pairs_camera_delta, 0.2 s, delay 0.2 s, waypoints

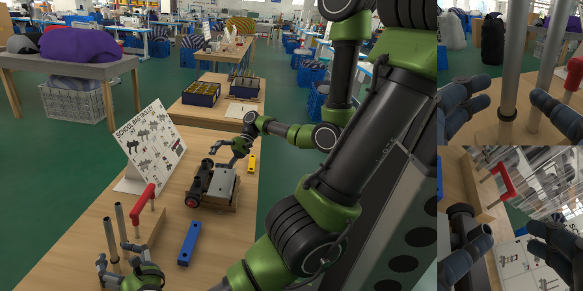R -9 49 953, -81 37 -45, -33 -93 -16, 33, tips 0 -26 145, 12 25 147, -12 25 147. L -254 269 617, -76 -29 58, 65 -33 68, 40, tips 0 29 145, 12 -28 146, -12 -28 147. Base. Camera 685, 7 -87 -49

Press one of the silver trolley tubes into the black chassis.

R: position x=+0 y=+0 z=+1 grip=+1 thumb thumb_x=+0 thumb_y=+0 thumb_z=+0 index index_x=+0 index_y=+0 index_z=+0 middle middle_x=+0 middle_y=+0 middle_z=+0 | L: position x=-3 y=-1 z=+1 rotation rx=+0.1 ry=+0.0 rz=-0.4 grip=-9 thumb thumb_x=+0 thumb_y=-5 thumb_z=+0 index index_x=+0 index_y=+5 index_z=+0 middle middle_x=+0 middle_y=+5 middle_z=+0 | base forward=+0 left=+1 turn_left=+0.0
